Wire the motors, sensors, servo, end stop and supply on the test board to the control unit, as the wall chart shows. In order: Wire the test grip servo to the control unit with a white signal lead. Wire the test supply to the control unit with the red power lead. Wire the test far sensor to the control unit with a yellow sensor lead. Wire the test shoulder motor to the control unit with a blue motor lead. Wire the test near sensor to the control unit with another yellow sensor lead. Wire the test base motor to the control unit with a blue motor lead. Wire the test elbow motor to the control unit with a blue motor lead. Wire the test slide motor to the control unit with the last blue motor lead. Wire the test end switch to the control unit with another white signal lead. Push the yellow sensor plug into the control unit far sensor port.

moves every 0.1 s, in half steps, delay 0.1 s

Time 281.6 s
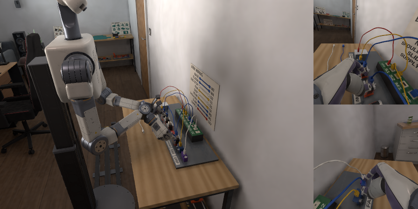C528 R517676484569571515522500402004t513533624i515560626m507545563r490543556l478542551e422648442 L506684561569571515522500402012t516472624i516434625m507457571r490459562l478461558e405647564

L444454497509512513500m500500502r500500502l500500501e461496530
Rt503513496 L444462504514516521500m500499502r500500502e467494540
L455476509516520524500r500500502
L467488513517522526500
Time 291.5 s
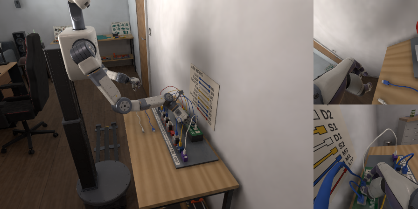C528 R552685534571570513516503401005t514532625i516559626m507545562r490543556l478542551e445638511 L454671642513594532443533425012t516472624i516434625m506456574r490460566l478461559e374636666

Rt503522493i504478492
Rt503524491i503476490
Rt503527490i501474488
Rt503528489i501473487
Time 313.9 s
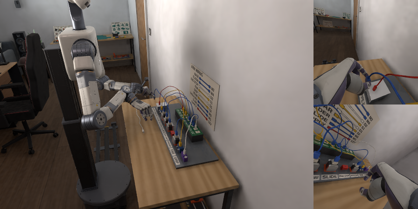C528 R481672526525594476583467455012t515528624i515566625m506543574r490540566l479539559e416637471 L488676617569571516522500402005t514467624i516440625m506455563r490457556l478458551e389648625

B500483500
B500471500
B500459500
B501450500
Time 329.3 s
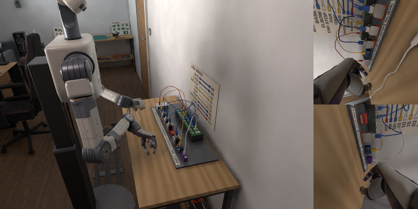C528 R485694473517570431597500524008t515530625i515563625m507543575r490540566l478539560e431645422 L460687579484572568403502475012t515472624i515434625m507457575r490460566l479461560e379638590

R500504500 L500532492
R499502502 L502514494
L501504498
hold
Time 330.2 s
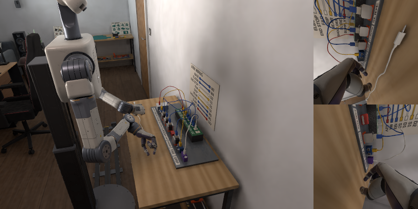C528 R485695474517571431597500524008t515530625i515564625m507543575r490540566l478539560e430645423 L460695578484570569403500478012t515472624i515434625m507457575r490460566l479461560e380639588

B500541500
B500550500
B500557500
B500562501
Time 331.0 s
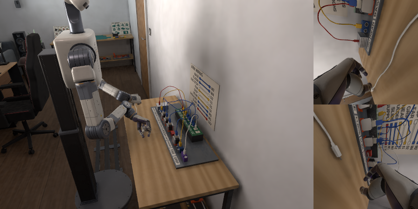C528 R475695518517571431597500524008t515530625i515564625m507543575r490540566l478539560e421645466 L450695621484571569403500477012t515472624i515434625m507457575r490460566l479461560e370639631

B500549500
R501500496 B500540500
B500530500
B500519500
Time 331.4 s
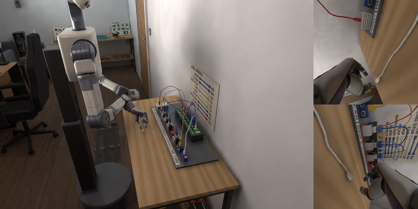C528 R470695540517570431597500524008t515530625i515564625m507543575r490540566l478539560e416645488 L445695644484571569403500477012t515472624i515434625m507457575r490460566l479461560e365639653

hold
hold
hold
hold
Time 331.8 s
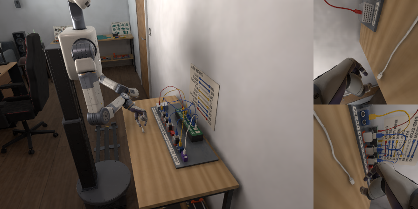C528 R469695545517570431597500524008t515530625i515563625m507543575r490540566l478539560e415645493 L444695648484571569403500477012t515472624i515434625m507457575r490460566l479461560e364639658

hold
hold
hold
hold
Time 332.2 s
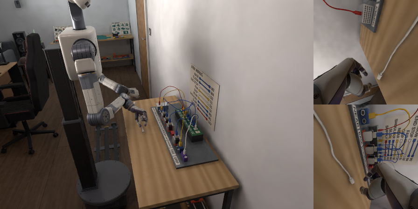C528 R469695544517571431597500524008t515530625i515563625m507543575r490540566l478539560e415645492 L444695648484571569403500477012t515472624i515434625m507457575r490460566l479461560e364639658

hold
hold
hold
R500516508490500497500 L501516496510500503500i500501500
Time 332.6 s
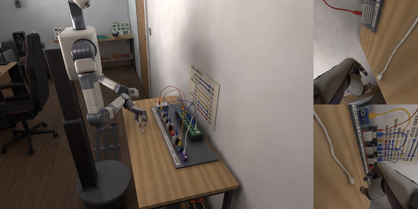C528 R469695544517571431597500524008t515530625i515564625m507543575r490540566l478539560e415645492 L444695648484571569403500477012t515472624i515434625m507457575r490460566l479461560e364639658

R498530512482502497500 L503532490518500503500t501493499i501506499m500500499l500500499
R498540512478502495500 L506542487522500505500t500498500i500503500l500499500
R499540510480502496500 L505542491520500504500t501492498i501507498r500499499l500500499
R498540506484502497500 L502540494513500504500t500501501i500499501r500499500l500500501
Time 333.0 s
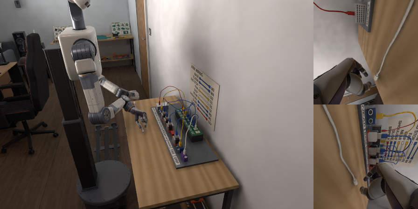C528 R469699546518563425597500523008t515530625i515564625m507543575r490540566l478539560e415646499 L445700647483563575403500477007t515469624i516438625m507457574r490460566l479461559e367641653

R499534502 L501534498508500502500t501495499i501505499m500500499r500500499l500500499
R500526500496500499500 L500526500504500501500t499504501i499496501m500500501r500500501l500500501
R499518502 L500518500i499497501
hold
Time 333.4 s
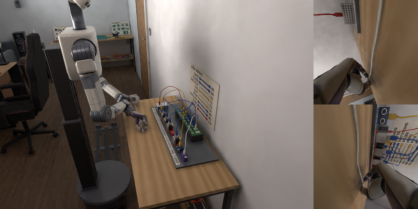C528 R469706546518557420598500522008t515530625i515564625m507543575r490540566l478539560e415647505 L445706646481557580403500477003t516466623i516440624m507457573r490460565l478461559e370644648

R500504500 L500504500
Rt501500500
hold
Li500498500
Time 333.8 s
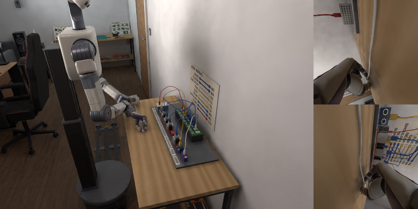C528 R469707546518557420598499522008t514530624i515564625m507543575r490540566l478539560e415647505 L445707646481557580403500477008t514470624i515438625m507457575r490460566l478461560e370644648

Rt501506500i500496501 Lt501495500i501504500
hold
Rt501506500i501494500
Rt500505500i501491499 Lt501496500i501505500
Rt500501500i501491499 Lt501496500i501506500
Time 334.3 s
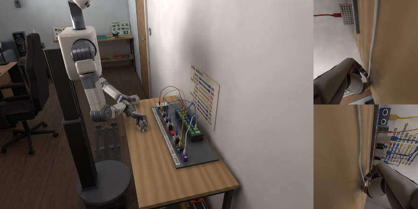C528 R469707546519557420598499522002t515535625i515561627m507543575r490540566l478539560e415647505 L445707646482557580403500477003t515466624i515440626m507457575r490460566l478461560e370644648

Rt501505498i501492497m500500499 L497506501t500499499i500502499
Rt502512496i503486495m500500497r500501498l501500498 Lt501493498i502508497m500500498r500500499l501500499
R499504497t502518493i503481492r500500497 L497504501t502487495i503514494m500500497r500500497l501500497
R497496501504504499500i504479492m500500497r500500497l501500497 L498496499497496497500t502484494i503518493m500500497
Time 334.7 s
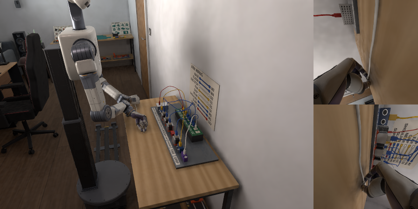C528 R469707546519557420597499522000t515537624i515560626m507544573r490540565l479539559e415647505 L445707646482557580403501477001t515464624i516440626m507457574r490460566l479461559e370644648

R497484503511508497500m500500497r500500497 L497484495492492491500i503518493m500500497r500500497l501500497
R498462508519514491500m500500497r500500497l501500497 L500464492486486483500t501488496i502515495m500500497r500500497l501500497
R500448508525518487500t501511497i501485495m500500497r500500497 L504448489484482478500t501493498i502510497m500500497r500500497
R502444507528522484500t502507498i500490497m500500497r500500497l500500498 L509442486481478473500t500494499i501508498m500500497r500500497l500500498e490498499
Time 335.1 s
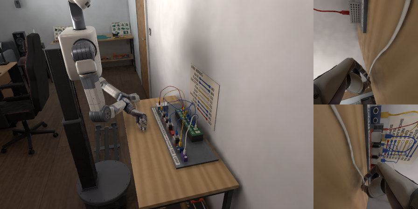C528 R469702548516564424599494515000t514537624i517559626m507544569r491540561l480539555e414647504 L445702645481564575405507471000t515464624i516442625m507456570r490460562l479461555e369644648

R507448504528524484500t502509497i500489496m500500497r500500497l500500498e497498491 L511448485481476473500m500500497r500500497l500500498
R515454498528524484500t502509497i501490497m500500497l500501498 L517454484481476473500t501493498i501507498m500500497
R521460492528522484500m500500497r499501498 L524460484481478473500m500500497r500499498l500499498
R526464485529522482500m500501498l500501499 L526464483482478471500l500499499
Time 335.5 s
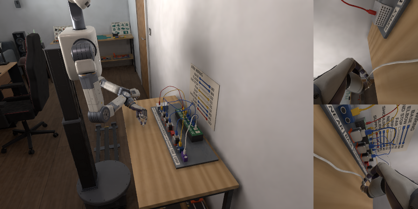C528 R470693549513576436598481497001t515536624i516559626m507544565r491540558l479540553e413647502 L448693641483576563413519454001t515465624i516442626m507456566r491460559l479461553e367644646

R526466483529524482500r499502499l500501499 L526466483482478471500m500499498l500499499
R528468484529524482500 L526466483482476471500r499499499l500499499
R528468486528522484500 L528466484479476473500
R528466486528522484500 L528466484481478473500
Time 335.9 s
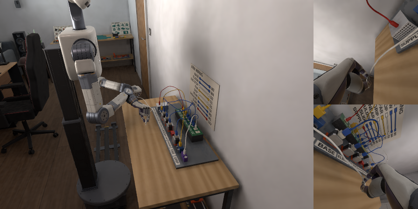C528 R476686546513586451593472477001t515536624i516559626m507545564r490542557l479541552e412647500 L454686637490586550426527439002t515465624i516442626m507455564r490459557l479459551e368645641

R526466485528524484500e484502497 L529466482481478473500
R526468485529524482500e482502498 L527468481482478471500
R526472485529522482500 L526470483482478471500
R525474487529522482500 L524476482481478473500
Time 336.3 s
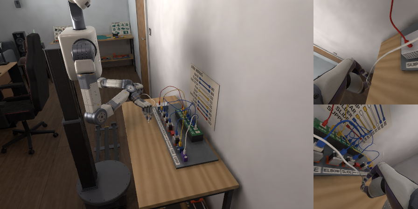C528 R481680544517593466585469457001t515536624i516559626m507545564r490542557l479541552e409647499 L460680633501593537442531425002t515465624i516442626m507455564r490459557l478459551e370647635

R523480488528522484500 L524480482481478473500
R522486490530522484500 L522486482479478473500
R520492489531522482500 L522492482480476471500e508502473
R519494491529524482500 L521494479482476471500
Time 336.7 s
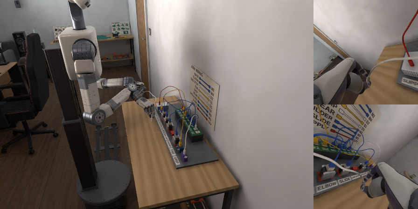C528 R486677542524596483573471439001t515536624i516559626m507545564r490542557l479541552e407647498 L465677630514596525461529413002t515465624i516442626m507455564r490458557l478459551e371647629

R519496491528524484500 L523494480481478473500
R519496491528522484500 L523496480481478473500
R519494491528522484500 L520496481481478473500
R519494491531522482500e497500497 L521496479481478473500e513502491
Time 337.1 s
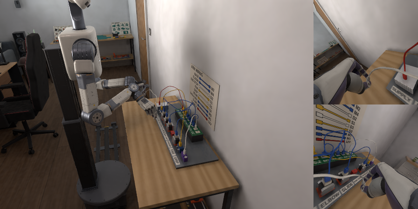C528 R490676541533594497559477423001t515536624i516559626m507545564r490542557l479541552e404647500 L470676625529594517480523405002t515465624i516442626m507455564r490458557l478459551e373648623

R519496493531522482500e505500489 L521496479479478473500e517502499
R519496491529522482500e515496479 L523496480480478471500e515502492
R519496493528522484500e513496485 L523496480481478473500e514500490
R517496493528522486500e504498495 L520496481482480476500e517500499
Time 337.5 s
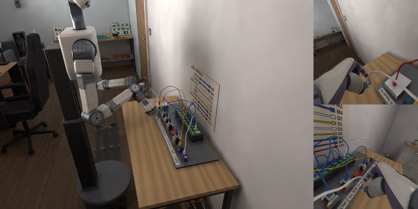C528 R495674540545589510544488411001t515536624i516559626m507545564r490542557l479541552e405647498 L475674621545589510499511401002t515465624i516442626m507455564r490458557l478459551e376648620

R517496493525520487500 L518496483484482478500e516500497
R511498497518514491500 L512498487486486483500e507500492
R507498498511508493500 L509498492491490489500
R503500499505504497500
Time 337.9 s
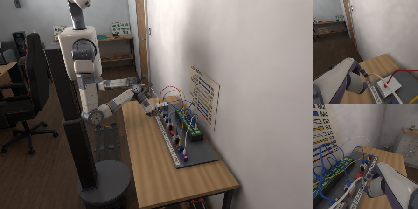C528 R498674539553583517533499406001t515536624i516559626m507545564r490542557l479541552e405647498 L479674618556583507511501401002t515465624i516442626m507455564r490459557l478459551e378648619

R501500498503502499500
L500500500
hold
hold
B500498500
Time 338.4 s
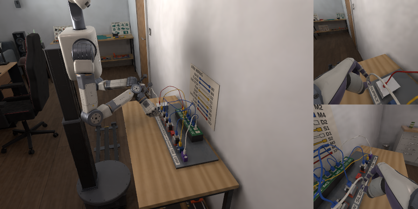C528 R498674539555582518531500405001t515536624i516559626m507545564r490542557l479541552e404647498 L479674617557582507512500401002t515465624i516442626m507455564r490458557l478459551e379648618

L500500500501500498500 B500491500
B500481500
B500471500
B500462500
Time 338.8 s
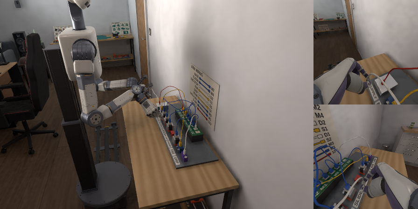C528 R499673535555582518531499405001t515536624i516559626m507545564r490542557l479541552e405647494 L480674613557582507512499401002t515465624i516442626m507455564r490458557l478459551e379648615

B500453500
B500446500
B500441500
B500437500
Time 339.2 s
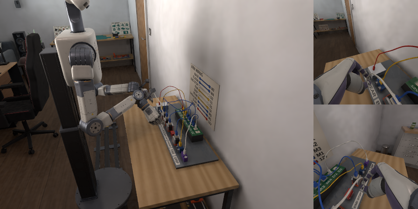C528 R504673513555582518531500405001t515536624i516559626m507545564r490542557l479541552e409647475 L485674591557582507512500401002t515465624i516442626m507455564r490458557l478459551e384648595

B500434500
B500433499
B500434499
L500500500 B500435500
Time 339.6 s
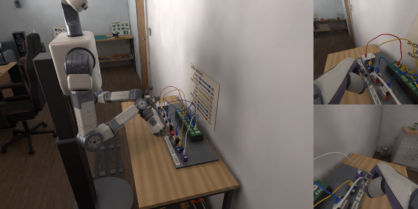C528 R510674484555582518531500405001t515536624i516559626m507545564r490542557l479541552e415647447 L491674562557582507512500401002t515465624i516442626m507455564r490458557l478459551e390648567

B500437500
B500442500
B500448500
B500455500
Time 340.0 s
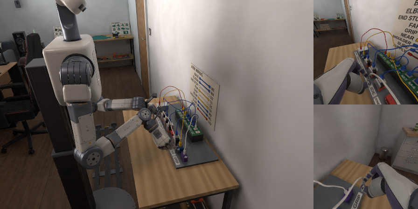C528 R516674458554582518531500405001t515536624i516559626m507545564r490542557l479541552e421647420 L497673536557582507512500401002t515465624i516442626m507455564r490458557l478459551e396648540

B500464500
B500473500
B500482500
B500491500
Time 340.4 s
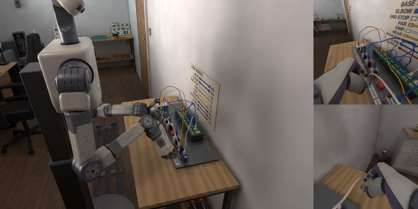C528 R519674443554582518531500405001t515536624i516559626m507545564r490542557l479541552e425647404 L501673521557582507512500401002t515465624i516442626m507455564r490458557l478459551e400648524

hold
hold
hold
hold
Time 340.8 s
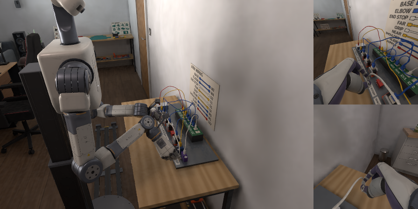C528 R520673443555582518531500405001t515536624i516559626m507545564r490542557l479541552e426647401 L501674521557582507512500401002t515465624i516442626m507455564r490459557l478459551e400648522

hold
hold
hold
hold
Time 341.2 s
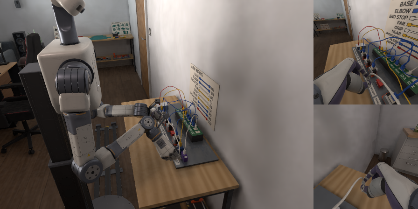C528 R520674442555582518531500405001t515536624i516559626m507545564r490542557l479541552e426647402 L501674521557582507512500401002t515465624i516442626m507455564r490458557l478459551e400648522

R506502506500504500500e511500504 L509506505
R514506510500506500500e526502510 L523514507e526500518
R528512519500512500500e545502524 L544528514e547500531
R538518526500518500500e550504543 L559540520e558498529
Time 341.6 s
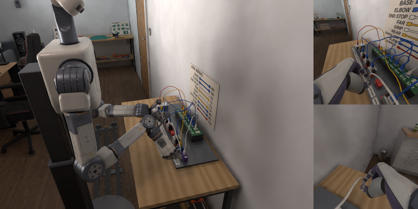C528 R521674443555582516529500404001t515536624i516559626m507545564r490542557l479541552e428647402 L504675522557582507512500401002t515465624i516442626m507455564r490458557l478459551e402648523

R541516531500520500500 L557546520t501491497i501508497r500499500e558494530
R533514527500518500500 L545544516t501490497i501509497r500498499e548494527
R522510517500512500500 L527534508t502488496i502511496e531496516
R512506510500508500500 L514524502t501487495i502513495m500500499l500499500
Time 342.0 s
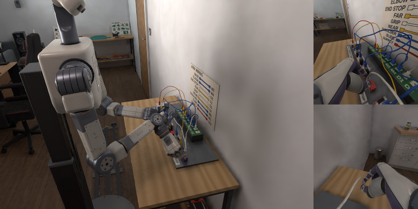C528 R529677449557582509516500401001t515536624i516559626m507545564r490542557l479541552e436647412 L514684525557582507512500401002t515465624i516442625m507455564r490457556l478459551e413647529

R505502504 Lt501488496i502511496
Lt501493498i501507498
L500500500
L500500500499500502500
Lm500500501
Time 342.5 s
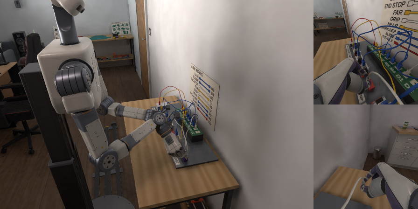C528 R530678450557582508514500401001t515536624i516559626m507545564r490542557l479541552e439647415 L515686525557582507512500401002t515465624i516442626m507455563r490457556l478458551e415647529

hold
L504504501498500499500
L511508504497500497500
L515512505497500497500
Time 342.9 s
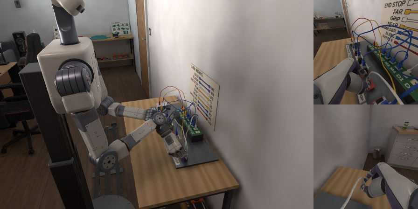C528 R530678450557582508514500401001t515536624i516559626m507545564r490542557l479541552e438647415 L515687525557582507512499401002t515465624i516442626m507455564r490457556l478458551e415647529

L514514502496500499500
L508514500
L502510501
L500508500
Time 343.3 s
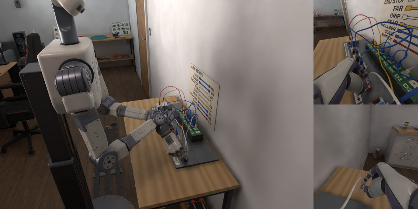C528 R530678450557582508514500401001t515536624i516559626m507545564r490542557l479541552e438647415 L518689526558582505512497401002t515465624i516442626m507455564r490457556l478458551e417647529

L500506500
L500506500
L500506500
hold
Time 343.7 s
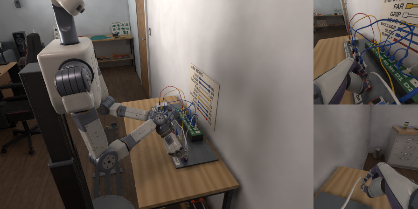C528 R530678450557582508514500401001t515536624i516559626m507545564r490542557l479541552e438647415 L518691526558582505512497401002t515465624i516442626m507455564r490457556l478458551e417647529

L500504500
L500502500
hold
hold
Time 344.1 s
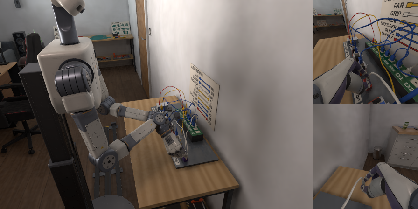C528 R530678450557582508514500401001t515536624i516559626m507545564r490542557l479541552e438647415 L518691526558582505512497401002t515465624i516442626m507455564r490457556l478458551e417647529

L500508500t502489497i502511496r500501500l501501501
L500516500t502487496i502513495
L498520499t502485495i503515494m500500499l501500500
L498520499t502481493i503517493r500499499l500500499
L498520499t501478492i503519492
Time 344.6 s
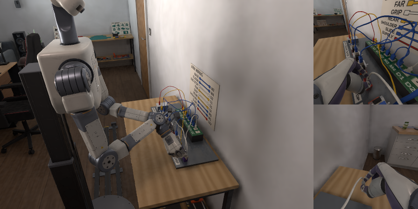C528 R530678450557582508514500401001t515536624i516559626m507545564r490542557l479541552e438647415 L518693526558581505512497401001t516465624i516443625m507455563r490458557l479459552e417647529

L498520499t501476490i503522490
L498520499t502473488i505525488
L500518500t502471486i505527486
L500516500t502471487i504528486
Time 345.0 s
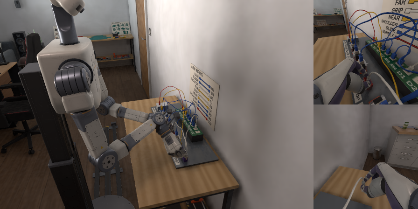C528 R530678450557582508514500401001t515536624i516559626m507545564r490542557l479541552e438647415 L518695526558581505512497401000t517464624i518443625m507455563r490457556l478459551e417647528

Lt502472487
hold
hold
L500506500
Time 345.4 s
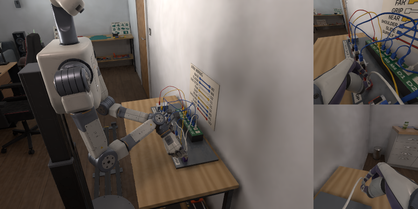C528 R529678450557582508514500401001t515536624i516559626m507545564r490542557l479541552e438647415 L518695526559581505512497401000t516464624i516443625m507455563r490457556l478459551e417647528

L502496501
L502496501
hold
Lt502478491i504521490l500499500
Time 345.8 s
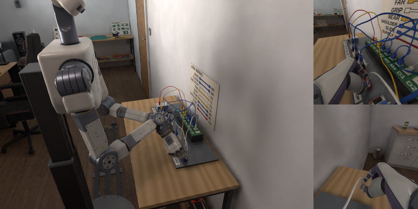C528 R530678450557582508514500401001t515536624i516559626m507545564r490542557l479541552e438647415 L518694526558582505512497401000t515464624i516443625m507455563r490457556l478459551e417647528

Lt501487496i502513495m499499499
Lt501488496
hold
Lt501490497i502510497
Lt500496499i500503499
Lt500501500i500499500
Lt500503500i499497500
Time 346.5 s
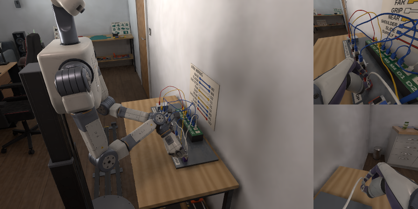C528 R530678450557582508514500401001t515536624i516559626m507545564r490542557l479541552e438647415 L518694526558582505512497401003t515465624i516441625m506454562r490457556l478458551e417647528

Lt500504500i499496500
hold
Lt501503500i500498500m500500502r500502502l501502502
Li500499500m500502506r500501504l500501503
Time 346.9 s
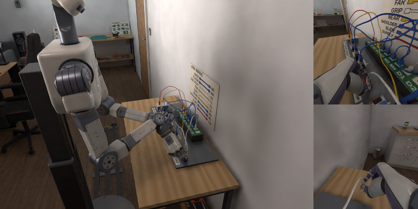C528 R530678450557582508514500401001t515536624i516559626m507545564r490542557l479541552e438647415 L518694526558582505512497401009t515469624i515437626m506454562r490457556l478458551e417647528

L498500499t500501500m500502508r500502507l501503504
L490496499m500501508l501501505
L480490498m500500505r500500503l500500503e484502510
L473480498m500501503r500500502l500500503
